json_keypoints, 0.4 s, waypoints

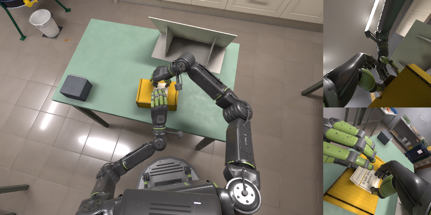R 562 -52 100, 0 0 -100, 26 97 0, 36, tips 15 21 124, 21 72 125, 4 71 125, -12 73 122, -27 75 109. L 489 -35 133, 98 2 -20, -19 24 -95, 61, tips 15 -8 125, 21 -84 126, 4 -84 125, -13 -85 121, -27 -87 109. Base. Camera 151 -25 909, 34 -1 -94, -15 -99 -4
{"right": {"points": [561.6, -51.9, 220.2, 554.6, -78.7, 100.1, 569.1, -24.5, 100.3], "thumb": [14.7, 20.6, 124.2], "index": [21.1, 72.3, 125.2], "middle": [4.0, 71.2, 125.3], "ring": [-12.1, 72.5, 121.8], "little": [-27.2, 75.2, 109.2]}, "left": {"points": [371.3, -37.5, 156.8, 481.1, -25.4, 94.6, 496.9, -44.9, 171.9], "thumb": [15.2, -7.6, 124.9], "index": [21.3, -83.8, 125.6], "middle": [3.8, -83.9, 125.3], "ring": [-12.7, -84.9, 121.4], "little": [-27.1, -87.3, 109.1]}, "base": [0.0, 0.0, 0.000]}

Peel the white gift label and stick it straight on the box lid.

{"right": {"points": [562.0, -52.7, 217.7, 554.7, -79.5, 97.7, 569.2, -25.7, 97.7], "thumb": [15.6, 22.1, 124.4], "index": [21.1, 72.7, 125.3], "middle": [3.9, 72.8, 125.1], "ring": [-12.1, 72.5, 121.9], "little": [-27.2, 75.9, 108.9]}, "left": {"points": [354.1, -32.7, 158.6, 464.0, -20.8, 96.9, 479.6, -40.2, 173.6], "thumb": [15.4, -9.0, 124.6], "index": [20.3, -84.2, 125.6], "middle": [3.8, -85.0, 125.3], "ring": [-12.7, -85.1, 121.4]}, "base": [0.0, -0.2, 0.000]}
